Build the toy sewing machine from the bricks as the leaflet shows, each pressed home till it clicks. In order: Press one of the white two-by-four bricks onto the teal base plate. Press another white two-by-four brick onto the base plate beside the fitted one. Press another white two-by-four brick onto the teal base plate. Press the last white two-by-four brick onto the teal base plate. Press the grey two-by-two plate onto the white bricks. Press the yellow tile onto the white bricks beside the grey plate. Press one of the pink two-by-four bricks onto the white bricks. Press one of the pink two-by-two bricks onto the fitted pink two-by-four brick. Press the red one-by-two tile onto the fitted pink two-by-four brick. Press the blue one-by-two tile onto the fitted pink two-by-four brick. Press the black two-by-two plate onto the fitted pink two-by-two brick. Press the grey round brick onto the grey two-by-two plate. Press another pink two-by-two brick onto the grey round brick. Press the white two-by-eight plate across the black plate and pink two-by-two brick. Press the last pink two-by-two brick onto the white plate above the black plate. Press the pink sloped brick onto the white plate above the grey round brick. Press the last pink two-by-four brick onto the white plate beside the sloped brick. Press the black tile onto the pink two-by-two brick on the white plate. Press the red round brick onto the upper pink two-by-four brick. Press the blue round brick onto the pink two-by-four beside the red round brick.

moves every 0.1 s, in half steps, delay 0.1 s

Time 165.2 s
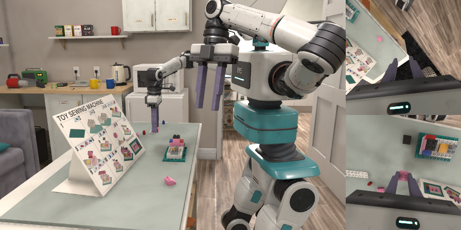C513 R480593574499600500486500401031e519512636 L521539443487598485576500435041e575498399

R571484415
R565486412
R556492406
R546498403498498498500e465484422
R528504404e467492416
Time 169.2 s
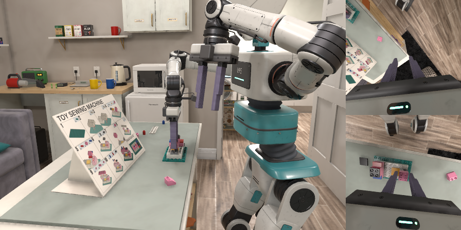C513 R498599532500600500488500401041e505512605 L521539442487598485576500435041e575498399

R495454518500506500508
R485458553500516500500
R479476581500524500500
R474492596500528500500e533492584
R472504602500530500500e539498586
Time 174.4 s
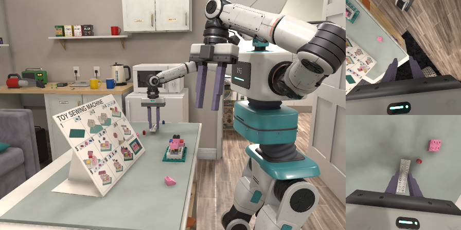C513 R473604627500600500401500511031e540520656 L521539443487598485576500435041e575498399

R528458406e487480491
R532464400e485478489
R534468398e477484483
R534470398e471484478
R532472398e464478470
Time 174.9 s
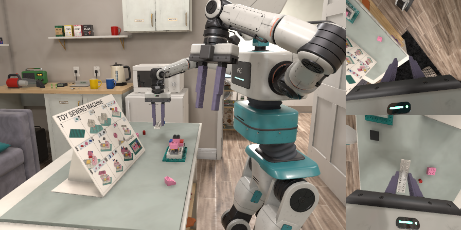C513 R481595602500600500401500511031e535515652 L521538443487598485576500435041e575498399

R532474396
R531478396
R531478396
R533480396
R533482396
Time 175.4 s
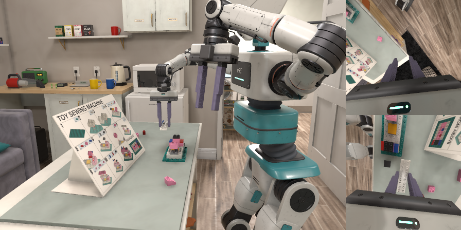C513 R490589571500600500401500511031e523509640 L521539442487598485576500435041e575498399

R533486396e451476427
R533488396500502500500
R530494402
R527502412498500500500
R520516437
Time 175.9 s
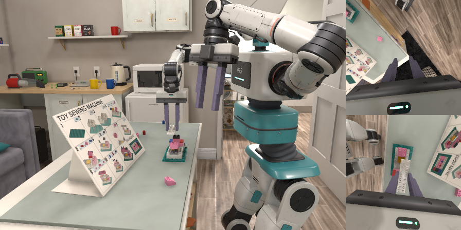C513 R498587547500600501401500512031e511505619 L521539442487598485576500435041e575498399

R512526463
R505526484
R502520496
hold
hold
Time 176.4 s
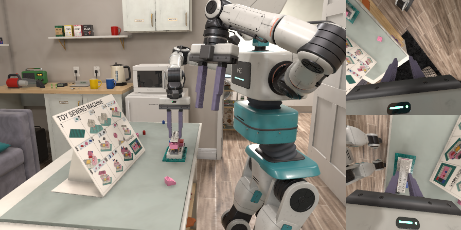C513 R500592542500600500401500512031e509508615 L521539442487598485576500435041e575498399

R498500500
hold
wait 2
R500502500
R498506500498500500500
R498506500
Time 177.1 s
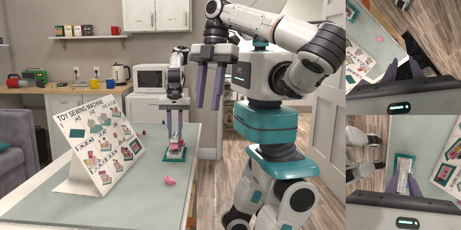C513 R499593542500600499401500511031e509508615 L521539442487598485576500435041e575498399

R500504502
R500506500
R500510500
R500514500
R500518500
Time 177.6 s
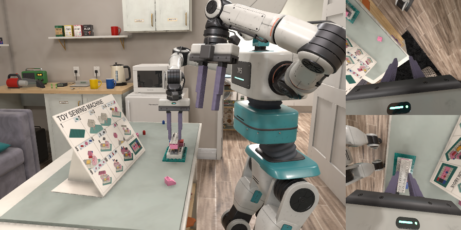C513 R499594542500600499401500511031e509509615 L521538442487598485576501435041e575498399

R500522500
R500526500500500500500
R500526500
R500518502
R500506502
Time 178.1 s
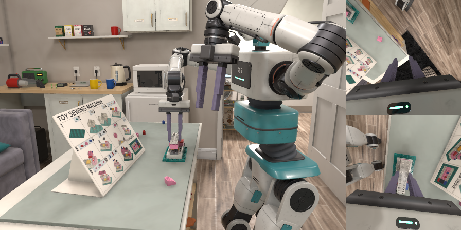C513 R499596542499600499401500512031e508510615 L521539442487598485576501435041e575498399

R500498502
R500496502
hold
hold
hold
R500496500
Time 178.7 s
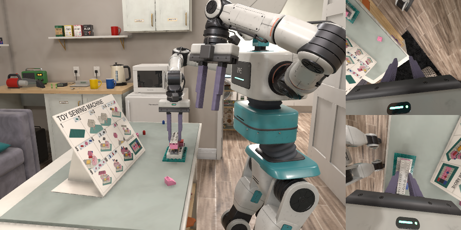C513 R499595542500600499401500512031e509509615 L521539442487598485576500435041e575498399

R500494500
R502496498502500500500
R504500498504502500500
R502502500
R500504500
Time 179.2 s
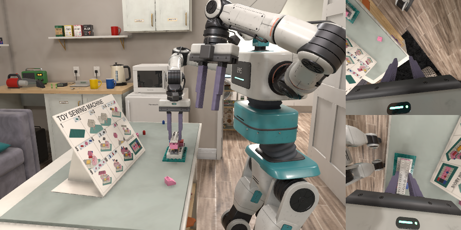C513 R500594542500600501401500512031e508509614 L521539442487598485576500435041e575498399

R500508500e500496498
R500512500
R500512500
R502514500
R502518500
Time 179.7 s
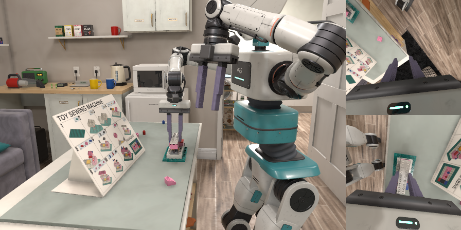C513 R499596542499600500401499512031e508509614 L521538443487598485576501435041e575498399

R502522500
hold
hold
R502508500
R502500500
R502498500
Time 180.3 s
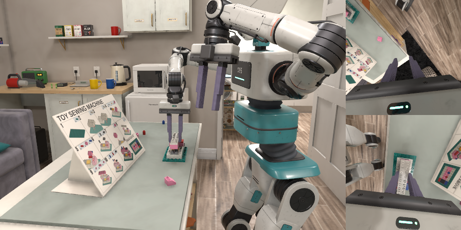C513 R499596542499600501401499512031e508509613 L521539442487598485576500435041e575498399

hold
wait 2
R500500500500500500510
R500500500500500500509
hold
hold
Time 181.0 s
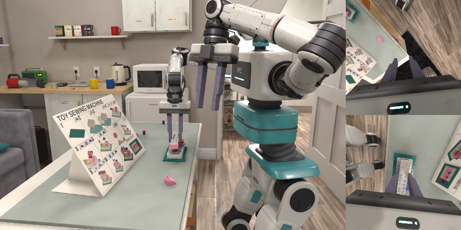C513 R500596542500600501401500512036e508509613 L521539442487598485576500435041e575498399

hold
hold
R500496500
R500478500
R500462506500500500473
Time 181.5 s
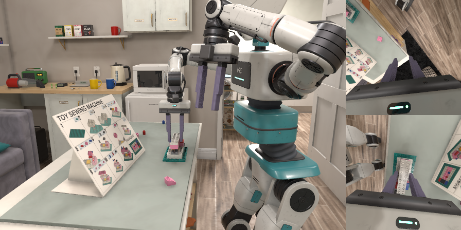C513 R500594542500600501401500512040e508508614 L521539442487598485576500435041e575498399

R504470530
R507490552
R508500566
R510500561
R506500538
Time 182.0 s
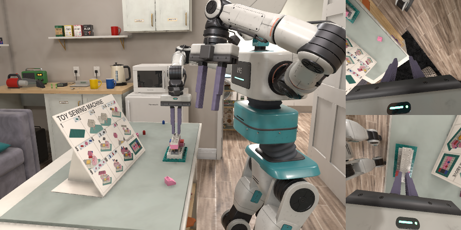C513 R501590555499600500401499512013e514507627 L521539443487598485576500435041e575498399

hold
R500504500
R500508500
R500510500
R500512500
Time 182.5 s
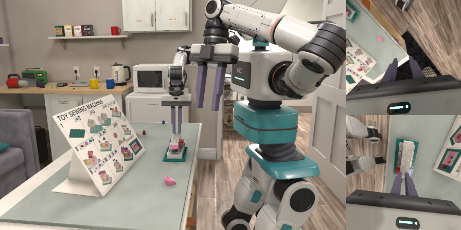C513 R502592556500600501401500512013e515508628 L521539442487598485576500435041e575498399

R500512500
R500514500
R500516500
R500518500
hold
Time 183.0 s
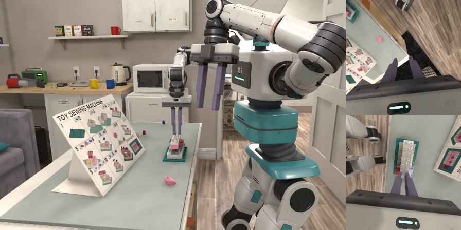C513 R502593556499600501401499512013e515508628 L521538443487598485576501435041e575498399

R500516500
R500510500e500494498
R500502500e500492496
hold
hold
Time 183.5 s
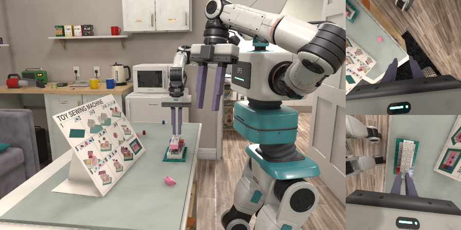C513 R502593556500600501401500512013e515507628 L521539442487598485576500435041e575498399

R500500500
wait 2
R500492500
R498486492
R493488456
R491496418
R488500401
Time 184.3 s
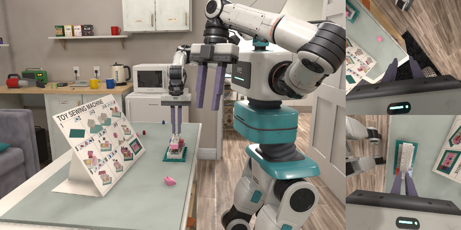C513 R501591547500600501401500512013e511506619 L521538443487598485576500435041e575498399

R488500405
R494504442
R499508480
R498510500
R498512502
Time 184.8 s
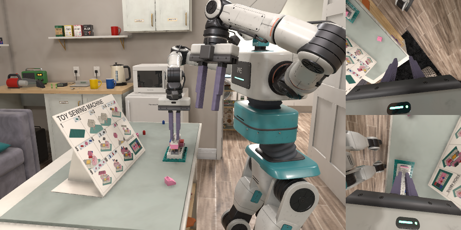C513 R499592534500600501401500513013e506508606 L521539443487598485576500435041e575498399

R500514502
R500514500
R500520500
R500526500e498506496
hold
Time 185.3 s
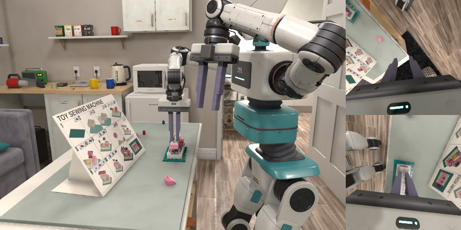C513 R499593534499600501401499513013e506508606 L521538443487598485576501435041e575498399

R500524500
R500514500
R500504500
R500500500
hold
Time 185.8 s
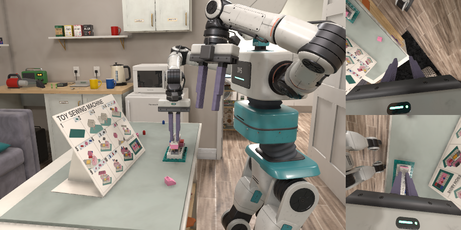C513 R499593534500600501401500512013e506507606 L521539442487598485576500435041e575498399

hold
R495484510500500500536
R483468523500498500500
R465474548
R449494573500498500500
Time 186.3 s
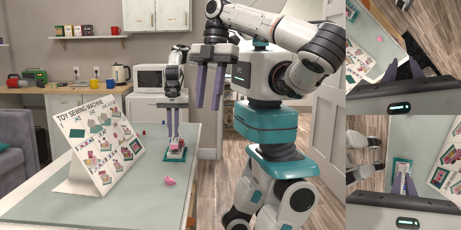C513 R495588540500600501401500512035e508506612 L521539442487598485576501435041e575498399

R439508586500498500500
R438514590500498500500
R438516590500498500500e523512553
R439518588500496500500
R437520586
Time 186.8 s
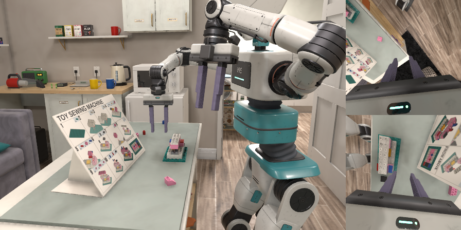C513 R477592566500600500400500509049e514510628 L521539442487598485576501435041e575498399

R439522588502498500500
R437522588502496502500
R437524588500496502500
R439524586
R439526584500496500500
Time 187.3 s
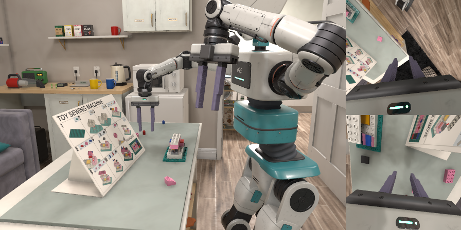C513 R462598588500600500400500507049e518516635 L521539442487598485576501435041e575498399

R443524580
R448522571e496510494
R459516557502498502500
R469510542502496502500
R480508527500496502500
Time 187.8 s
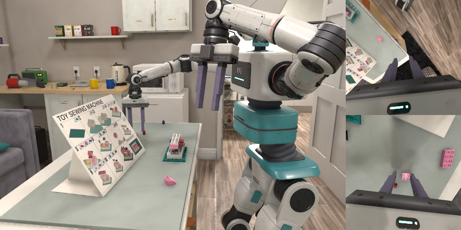C513 R449603605500600500400500504049e517519634 L521539442487598485576500435041e575498399

R489506515
R496504506500498500500
R498500502
hold
hold
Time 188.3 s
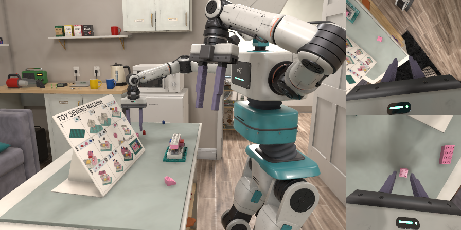C513 R448604607500600500400500502049e516520633 L521539442487598485576500435041e575498399

hold
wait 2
R500520500500498500500
R500540500
R500538500
R500524500
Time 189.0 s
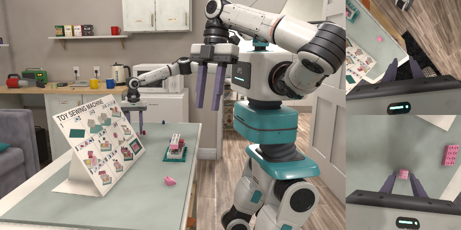C513 R448610607500600500400500501049e516523632 L521539442487598485576500435041e575498399

R500514500
R500508500
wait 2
R500500500500500500460
R500500500500500500460
R500500500500500500460
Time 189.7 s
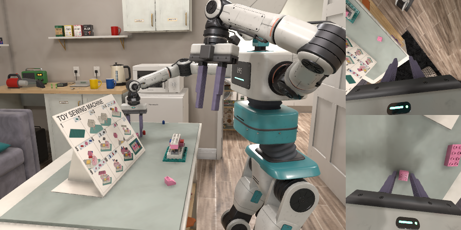C513 R448612607500600500400500501047e516524632 L521539442487598485576500435041e575498399

R500500500500500500460
R500500500500500500490
R500500500500500500490
R500500500500500500490
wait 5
R506478494
R515456485500502500500
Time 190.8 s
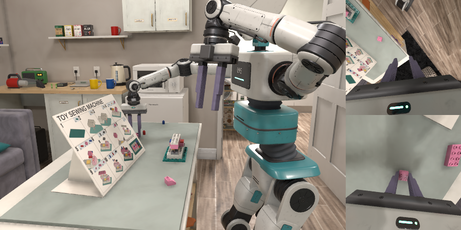C513 R448610607500600500400500501031e516523633 L521539442487598485576500435041e575498399

R536444466
R557446446500504500500
R570450435
R574456431500504498500
R576460429500504498500e510470507
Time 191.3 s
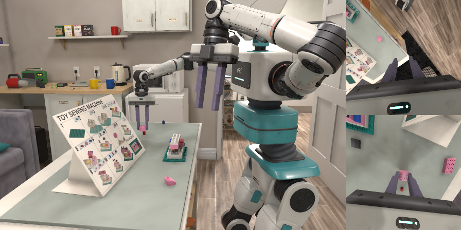C513 R465595591499600500400499505031e521515639 L521539442487598485576500435041e575498399

R578462427500504498500
R579466425500504498500
R577470425498504498500
R577472425498504498500
R579476425500504498500
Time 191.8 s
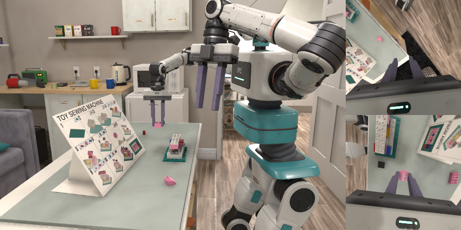C513 R484587573499600500400499508031e521509638 L521539442487598485576500435041e575498399

R578484427500504498500e482476469
R572490433498504498500
R557506448498504498500
R538520464
R519524479
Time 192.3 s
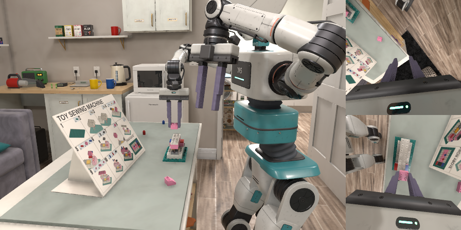C513 R501587557500600500401500511031e516505629 L521539442487598485576500435041e575498399

R508522494
R500514500
R498508500
hold
hold
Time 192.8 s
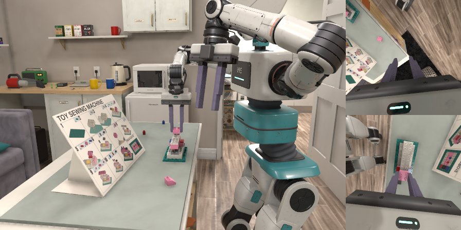C513 R502590556500600500401500511031e515507629 L521539442487598485576500435041e575498399

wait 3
R500502500
R500504500
R500506500
R500506500
R500508500
R500510500
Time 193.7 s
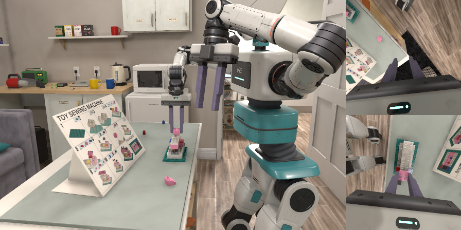C513 R502591556500600500401500511031e515508629 L521539442487598485576500435041e575498399

R500514500
R500518500
hold
hold
R500506500500500500500
R500502500
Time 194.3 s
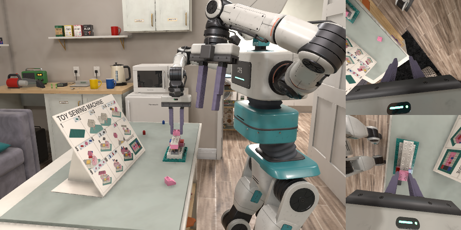C513 R502592556500600500401500511031e515508628 L521539442487598485576501435041e575498399

R500500500
hold
hold
R500500500500500500510
hold
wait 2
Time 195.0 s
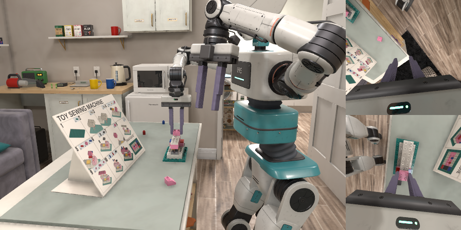C513 R502592556500600500401500511041e515508628 L521539442487598485576500435041e575498399

hold
hold
R500488500
R500468500
R500456500
R500456500
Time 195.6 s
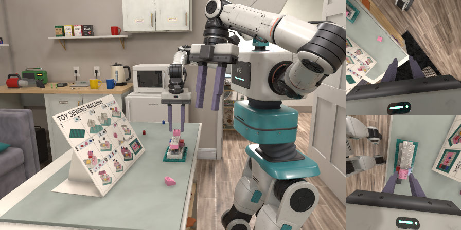C513 R502587556500600500401500511041e516506629 L521539442487598485576500435041e575498399

R500466500e506478500
R500478498
R500490500
R500496500
hold
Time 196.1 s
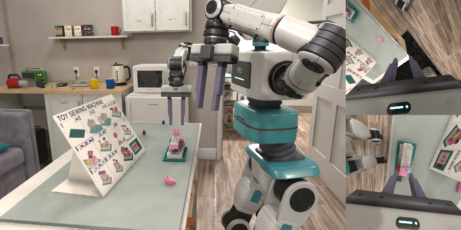C513 R502581556500600500401500512041e517503629 L521539442487598485576500435041e575498399

R500500500
hold
B500500504
B500500514
B500500527
R500500498 L502500498 B500500541
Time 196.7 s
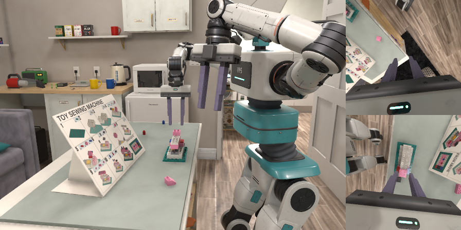C513 R501581552500600500400500507041e513503626 L524539439487598485579500438041e581498398

B500500554
R500500498 L502500498 B500500563
B500500569
R500500498 B500500572
B500500572
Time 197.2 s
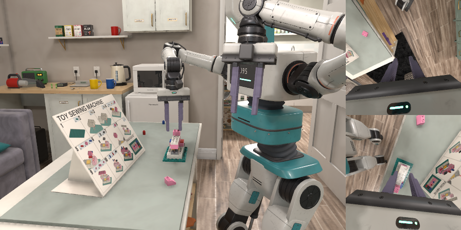C513 R498581528500600500401500484041e493503602 L549539424491598482591501459041e613498397

B500500569
B500500562
B500500553
B500500541
R499500502 B500500528
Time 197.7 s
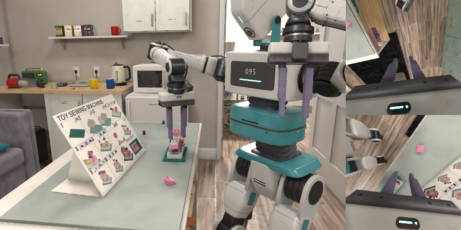C513 R502581504500600500408500461041e480503577 L574539415495598481598501481041e642498403

L497500501 B500500514
R498500504
L497500501
hold
hold
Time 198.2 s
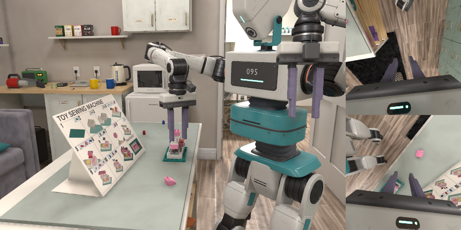C513 R502581504500600500408500460041e479503574 L576539415496598481598500482041e645498404

R494516481500476500508
R487532462500452500500
R480550441500438500500
R476560428500434500500
R475564425500428500500
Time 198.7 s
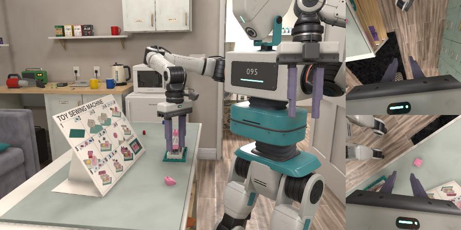C513 R498591492500600500433500426049e478509563 L576539415496598480598500482041e645498404

R477558430499422502500e506534434
R481548444497420501500e508526448
R484536456497420501500
R490524471497424501500
R495512484500430500500
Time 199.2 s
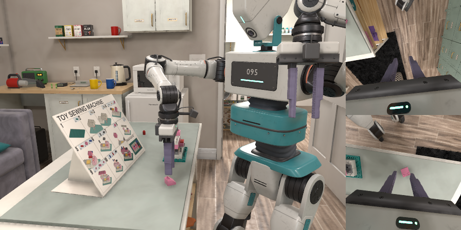C513 R493603478500600500506500400049e479517550 L576539415496598481598500482041e645498404

R496506494500436500500
R499502497500444500500
R501500498499466502500
R501500498499488502500
R500500500
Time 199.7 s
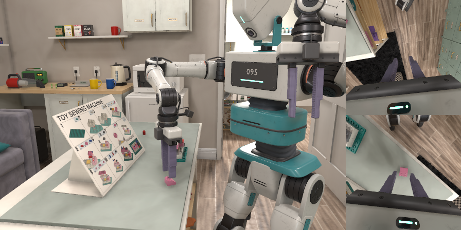C513 R493604477500600500538500408049e480518549 L576539415496598481598500482041e645498404

hold
hold
R500520500
R501538498
R501538498501498498500
R500524500
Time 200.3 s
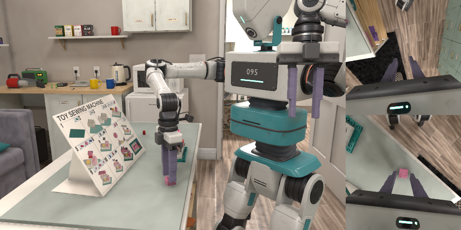C513 R493610477500600500539500408049e480522548 L576539415496598481598500482041e645498404

R499512502
R500508500
hold
R500500500
R500498500500500500460
